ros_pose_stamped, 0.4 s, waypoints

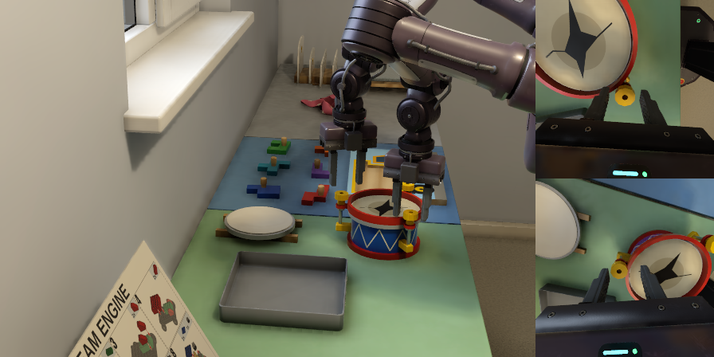R 493 -56 141, 0 0 -100, -82 -57 0, 46. L 340 -3 113, 0 0 -100, -100 4 0, 46. Base. Camera 56 1448 745, 35 -86 -36, -92 -38 1
right_pose: {position: {x: 0.4926, y: -0.0556, z: 0.1414}, orientation: {x: -0.885, y: 0.465, z: 0.001, w: 0.002}}
right_gripper: {position: 0.0464}
left_pose: {position: {x: 0.3399, y: -0.0032, z: 0.1133}, orientation: {x: 0.691, y: -0.723, z: 0.000, w: 0.002}}
left_gripper: {position: 0.0458}
base: {forward: 0.0000, left: 0.0000, turn_left: 0.000}

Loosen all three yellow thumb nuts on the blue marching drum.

right_pose: {position: {x: 0.4804, y: -0.0822, z: 0.1408}, orientation: {x: -0.600, y: 0.800, z: 0.003, w: -0.001}}
left_pose: {position: {x: 0.3397, y: -0.0041, z: 0.1128}, orientation: {x: 0.351, y: -0.936, z: -0.003, w: 0.002}}
left_gripper: {position: 0.0463}
